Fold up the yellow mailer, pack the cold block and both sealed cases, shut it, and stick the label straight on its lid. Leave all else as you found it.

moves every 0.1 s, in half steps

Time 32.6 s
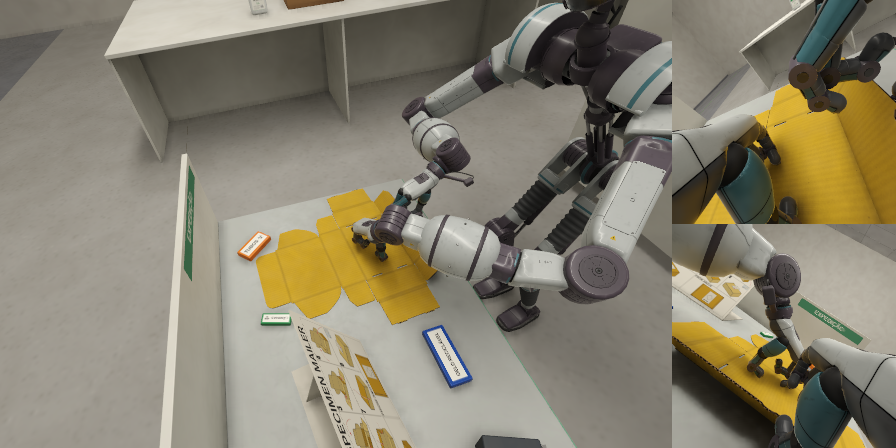C545 R539709457466593483417463458025t524528630i524593635m508555593e574695591 L511724440497600502563503423033t526480633i524407635m508446593e626672365

R455496486508500484500t500498504e464476476
R468504491504500490500
Rt500497504
Rt500497504
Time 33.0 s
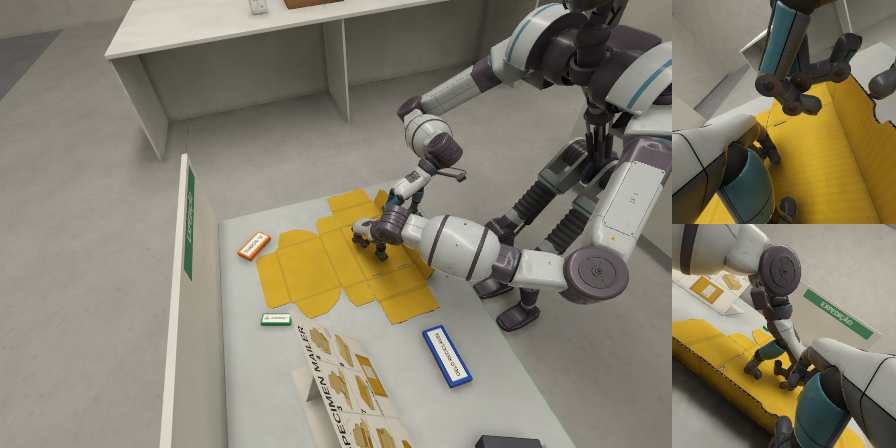C545 R535707456474596487414471457026t524527632i524593635m508555593e569691587 L511724440497600502563503423033t526480633i524407635m508446593e626672365

Rt500496504
Rt500496504 Li500503504
hold
Lt500500501
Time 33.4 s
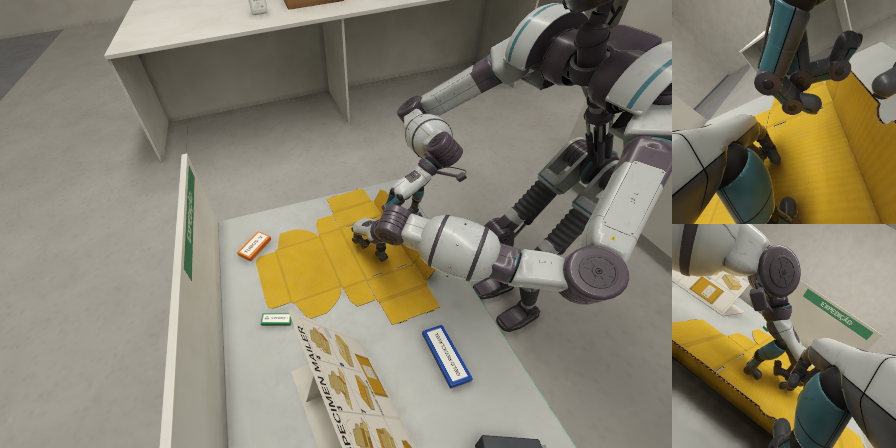C545 R536707456474596487414471457029t524524633i524593635m508555593e569691587 L511724440497600502563503423033t526480632i524407635m508446593e626672365

Rt500498503
hold
R481518497500502500500 L506552500
R464516497501506497500 L495546498
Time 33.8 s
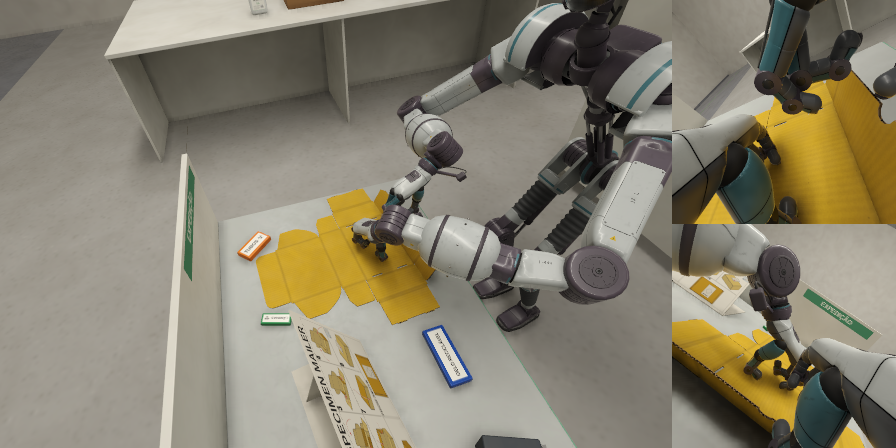C545 R536706456475596487414472457030t524523634i524593635m508555593e569691587 L511724440497600502563503423033t526480632i524407635m508446593e626672365

R448514500502510495500 L486542497
R436516507504512494500 L488540496
R430520518502516499500 Li500499504
R418524531496522512500e507500517 L494540491i499496504
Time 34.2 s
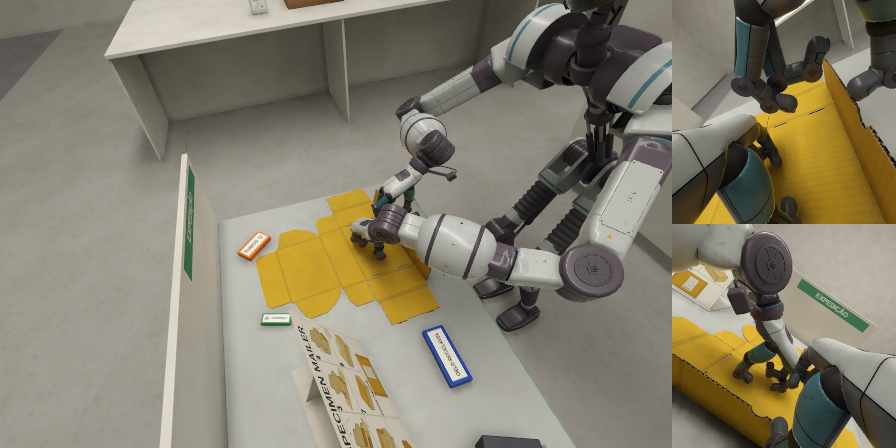C545 R527704457477597490410475464029t528524633i524593635m508555593e566690583 L509724440498600502562502422030t527480633i526412635m508446593e624672366

R412530538495526524500t495498503e517508526 Lt499500501i499495504
R410540539493526531500t494496503e522516523 Li498494504
R423542527493524531500t496497501e524522512 Lt498500501i498493505
R441542513494518528500 Li497492505
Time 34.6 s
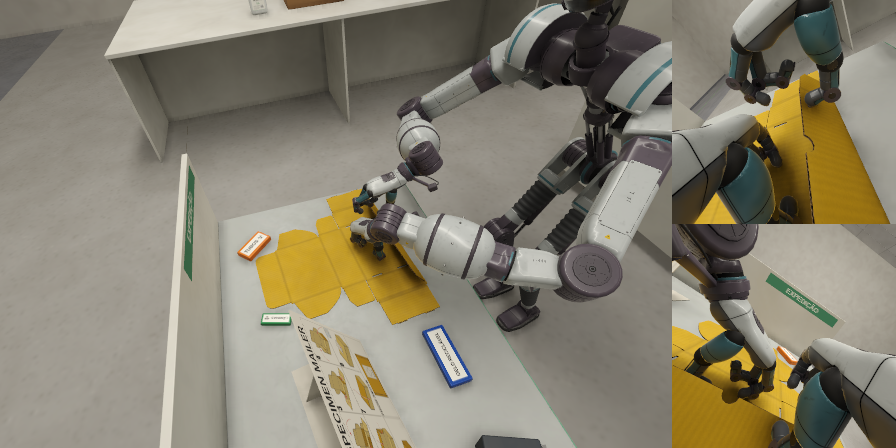C545 R511709464460591492410459482032t524521636i524593635m508555593e569692586 L509724440499600501562502422030t527479632i526412634m508446593e623672366

R454550504496512523500t499500499 Lt497500501i497491505
R464558497t499501499 Li497490505
R475550502502502504500 Li498491505
R496496512502494495500t501499503e494482522 Li498491505
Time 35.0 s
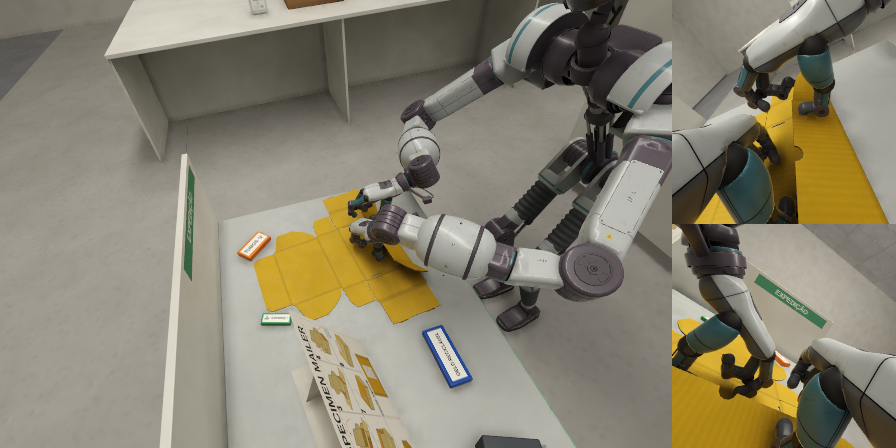C545 R507714464452587492414451487028t522525630i524593635m508555593e572696586 L509724439498600502563503422031t524478633i525408635m508446593e624672366

R517446526506482487500t502497504e481452549
R541412542508466482500e478424584
R558412552509450479500t501499501e489404612
R560442553508434482500e510394636 Li497491505
